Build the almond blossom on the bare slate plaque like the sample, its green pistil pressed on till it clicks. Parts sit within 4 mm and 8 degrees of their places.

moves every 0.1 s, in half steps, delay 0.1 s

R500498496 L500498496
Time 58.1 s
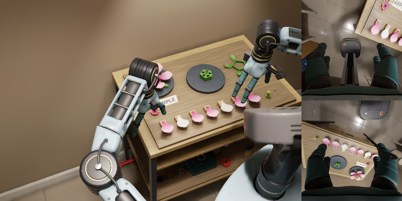C549 R589704442500600500426500433112t519434631i519566631m481566631r481434631e660661416 L500715416500600500574500567112t519566631i519434631m481434631r481566631e475674345

B502496500
B506487500
L502500500 B511474500
B516462500
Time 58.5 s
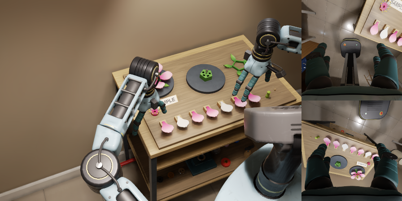C549 R591704445500600500426501433112t519434631i519566631m481566631r481434631e663661421 L501715420500600500574499567112t519566631i519434631m481434631r481566631e478674350

B519453500
R509504507 B522448500
B522447500
B521451500
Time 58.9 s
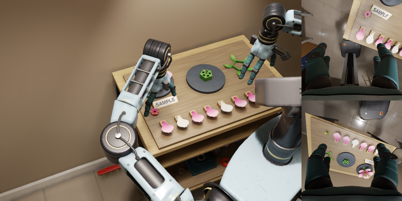C549 R602705468500600499426500433112t519434631i519566631m481566631r481434631e673661442 L512715443500600500574500567112t519566631i519434631m481434631r481566631e487674371

B518458500
B514467500
B509479500
hold
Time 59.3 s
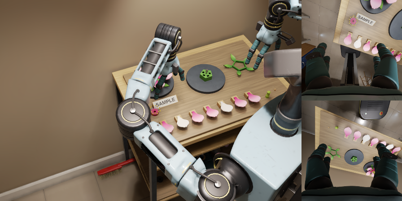C549 R608705482500600499426500433112t519434631i519566631m481566631r481434631e678661455 L518715457500600500574500567112t519566631i519434631m481434631r481566631e493674384

hold
hold
hold
hold
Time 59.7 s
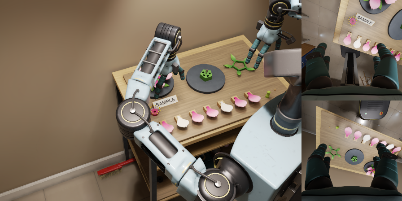C549 R608704481500600500426500433112t519434631i519566631m481566631r481434631e679661457 L518715456500600500574500567112t519566631i519434631m481434631r481566631e493674385

hold
hold
hold
hold
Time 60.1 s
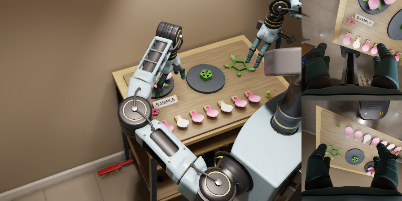C549 R608704483500600499426500433112t519434631i519566631m481566631r481434631e679661457 L518715458500600500574500567112t519566631i519434631m481434631r481566631e494674386

hold
hold
Rt500501500i500499500m500499500r500501500
R500504504500492500500t500512500i500488500m500488500r500512500
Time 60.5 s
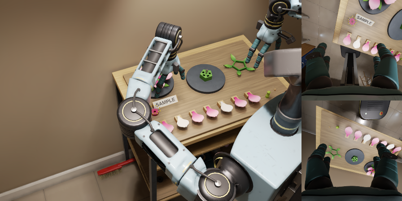C549 R608704482500600500426500433112t519434631i519566631m481566631r481434631e679661457 L518715457500600500574500567112t519566631i519434631m481434631r481566631e494674386

R501510510500482500500
R500524524500466500500t500511500i500489500m500489500r500511500
R502538540500448500500t500511499i500490499m500490499r500510499
R503552558502430500500t500511500i500489500m500489500r500511500
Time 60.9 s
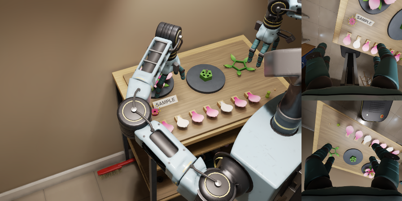C549 R608708486500600499439499421087t519449631i519552631m481552631r481448631e679664459 L518715457500600500574500567112t519566631i519434631m481434631r481566631e494674386

R502562570502414500500t500510500i500489500m500489500r500511500
R503568576502406500500i500492500m500492500r500508500
R503572578502402500500t500520498i500470496m500470496r500530496e483550532
R503572578502402500500t500507500i500490500m500490500r500510500e478510524
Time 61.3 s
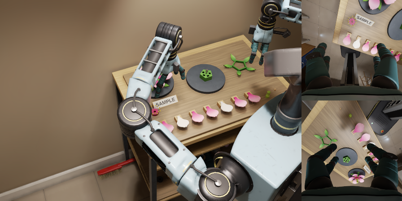C549 R608719499500600499487499401059t519462631i519537631m481537631r481463631e676674465 L518715457500600500574500567112t519566631i519434631m481434631r481566631e494674386

R503572578502402500500t500497500i500504500m500504500r500496500e472476521
R503570578504400500500
R501570580504400502500
R501570582504400502500
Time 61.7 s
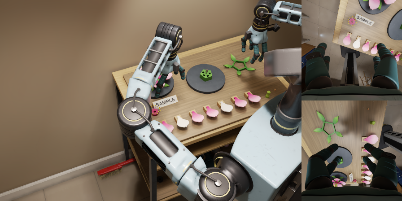C549 R609732513501600499544499410063t519460631i519539631m481539631r481461631e670669469 L518715457500600500574500567112t519566631i519434631m481434631r481566631e494674386

R501570582502400502500t500499500
R501572580502400502500
R501576578502404502500
R500582568504416502500
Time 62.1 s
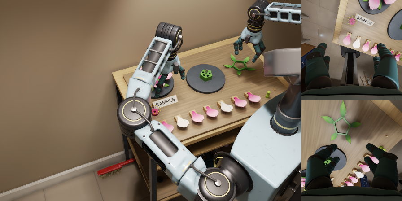C549 R610745528501600498586498450065t519459631i519541631m481541631r481459631e659666475 L518715457500600500574500567112t519566631i519434631m481434631r481566631e494674386

R499586554504432502500
R499578532504456502500
R499564514
R498544502502492502500
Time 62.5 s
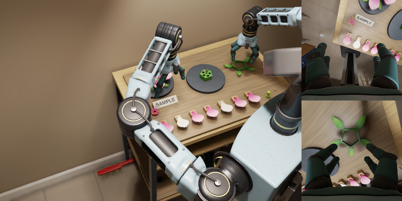C549 R609758535501600499598499478065t519459631i519541631m481541631r481459631e651670480 L518715457500600500574500567112t519566631i519434631m481434631r481566631e494674386

R500526498
hold
hold
hold
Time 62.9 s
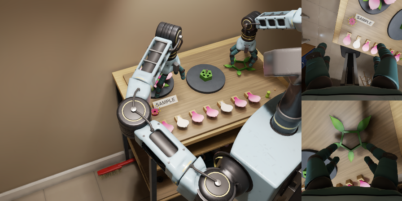C549 R609762535500600500598500479065t519459631i519541631m481541631r481459631e650671480 L518715457500600500574500567112t519566631i519434631m481434631r481566631e494674386

hold
R500498498
R500500498
R498506500
R496516502e476500506
R496528502e469502509
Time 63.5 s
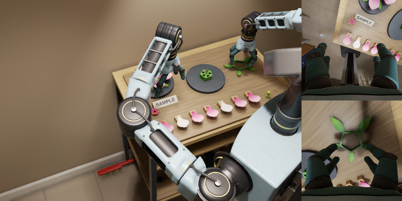C549 R609763536500600500598500479065t519459631i519541631m481541631r481459631e648671481 L518715457500600500574500567112t519566631i519434631m481434631r481566631e494674386

R498540500502502500500e467508511
R500538498e473512510
R502534496e477510508
R502522498e482508506
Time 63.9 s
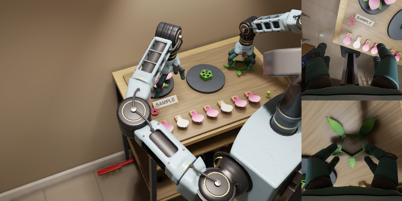C549 R609770536500600500598500479065t519459631i519541631m481541631r481459631e644672482 L518715457500600500574500567112t519566631i519434631m481434631r481566631e494674386

R500514496e480504506
hold
R500500496
hold
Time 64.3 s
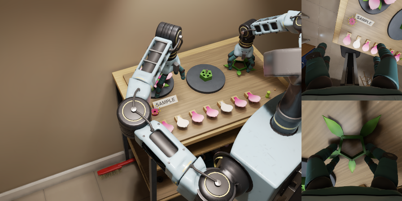C549 R609772536500600500598500479066t519459631i519541631m481541631r481459631e642672483 L518715457500600500574500567112t519566631i519434631m481434631r481566631e494674386

Rt500505500i500495500m500495500r500505500
hold
Rt500505500
Rt500505500i500495500m500495500r500505500
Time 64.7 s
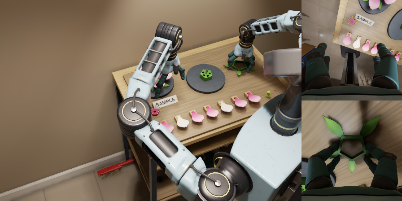C549 R609772536500600500598500479059t519464631i519538631m481538631r481462631e642672483 L518715457500600500574500567112t519566631i519434631m481434631r481566631e494674386

Rt500500499i500500499m500495500r500505500
Rt500499500m500495500r500505500
Rt500499500m500495500r500505500
Rm500495500r500505500
Ri500500501m500495500r500505500
